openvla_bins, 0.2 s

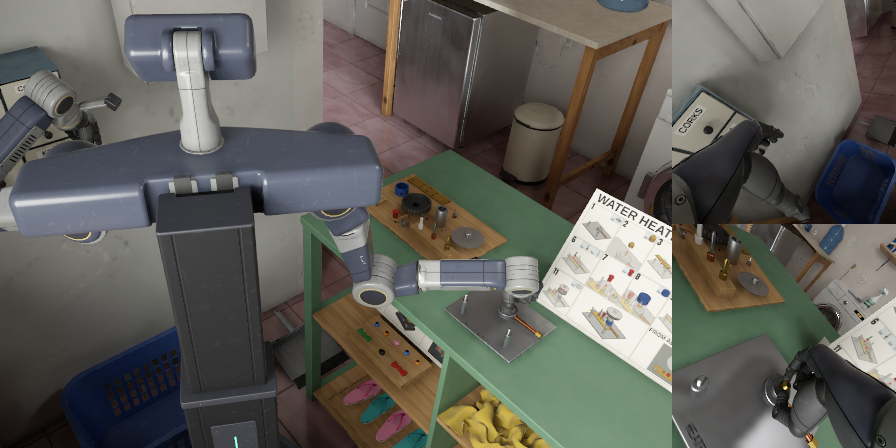R 407 195 1466, -2 77 63, 47 -55 69, 3, tips 17 33 105, 18 59 107, 6 43 71, -10 41 63, -21 39 57. L -533 -151 1369, -2 77 63, 18 63 -76, 96, tips 15 12 123, 21 -106 124, 4 -106 125, -13 -107 122, -28 -102 104. Base. Camera 1102, 2 -77 -64

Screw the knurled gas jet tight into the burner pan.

127 128 127 126 187 177 1 128 129 128 128 127 128 128 128 126 128 128 126 128 128 126 128 128 128 128 128 128 255 128 128 128 128 128 128 128 128 128 128 128 128 128 128 128 128 128 128
